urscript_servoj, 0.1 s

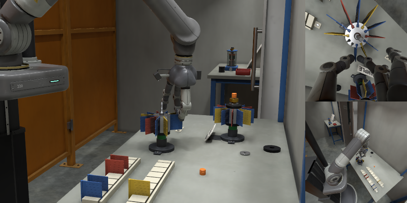R joints -22 43 31 100 -34 51 -95, 426 421 986, -10 7 -99, -79 60 12, 5, tips 0 -17 175, 30 95 176, 0 12 178, -30 95 176. Torso joints 871. Base. Camera 1180 -692 1296, -61 77 -20, 79 62 0
servoj([-0.3909, 0.7590, 0.5386, 1.7421, -0.5911, 0.8967, -1.6571])
rq_move(246)
set_thumb([0.000, -0.017, 0.175])
set_index([0.030, 0.095, 0.176])
set_middle([0.000, 0.012, 0.178])
set_ring([-0.030, 0.095, 0.176])
set_torso([0.871])
set_base([0.000, 0.000, 0.0000])

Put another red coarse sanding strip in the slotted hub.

servoj([-0.3891, 0.7530, 0.5409, 1.7440, -0.5899, 0.9007, -1.6587])
rq_move(234)
set_thumb([0.000, -0.019, 0.175])
set_index([0.030, 0.116, 0.164])
set_middle([0.000, 0.017, 0.178])
set_ring([-0.030, 0.115, 0.165])
set_base([0.000, 0.000, -0.0001])
